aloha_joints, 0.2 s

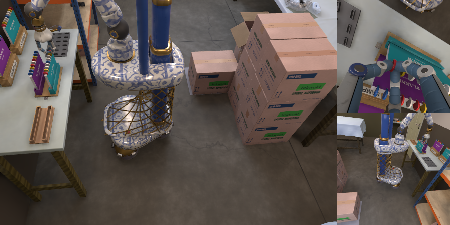R joints 24 20 24 118 -12 45 -81, 448 -25 921, -1 -1 -100, 3 100 -1, 2, tips 0 -10 144, 6 6 145, -6 7 144. Torso joints 511. Base. Camera -10 1170 1915, -12 -58 -80, -99 13 6
[0.418, 0.344, 0.417, 2.055, -0.207, 0.789, -1.413, 0.02, 0.000, -0.010, 0.144, 0.006, 0.006, 0.145, -0.006, 0.007, 0.144, 0.511, 0.000, 0.000, 0.000]

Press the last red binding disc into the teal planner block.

[0.417, 0.350, 0.415, 2.057, -0.211, 0.782, -1.411, 0.03, 0.000, -0.012, 0.143, 0.006, 0.006, 0.144, -0.007, 0.008, 0.143, 0.511, 0.000, 0.000, 0.000]
